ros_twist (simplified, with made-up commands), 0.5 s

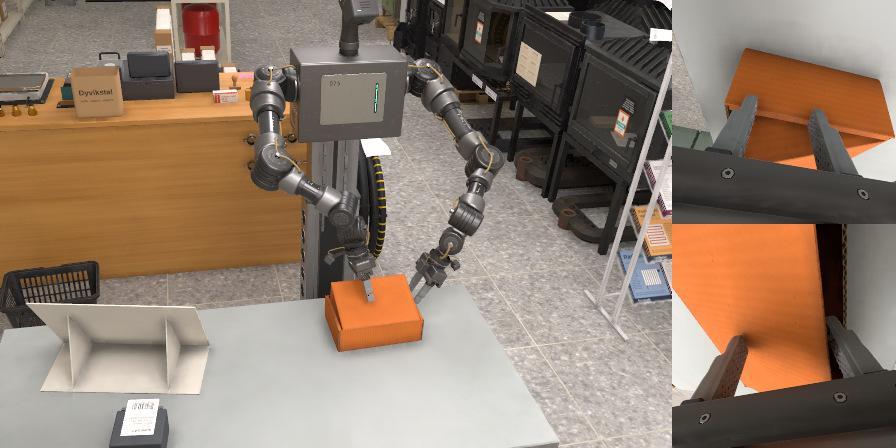R 570 -49 932, 28 20 -94, -96 1 -28, 74. L 571 104 908, 0 -48 -87, 100 1 0, 49. Base. Camera 2115 -561 2162, -83 22 -52, 23 97 4

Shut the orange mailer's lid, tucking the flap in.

right_twist: {linear: {x: -0.006, y: 0.000, z: -0.026}, angular: {x: -0.01, y: 0.46, z: 0.00}}
right_gripper: {position: 0.072}
left_twist: {linear: {x: 0.020, y: 0.004, z: 0.024}, angular: {x: 0.00, y: 0.01, z: -0.02}}
left_gripper: {position: 0.050}
cmd_vel: {linear: {x: 0.000, y: 0.000}, angular: {z: 0.000}}
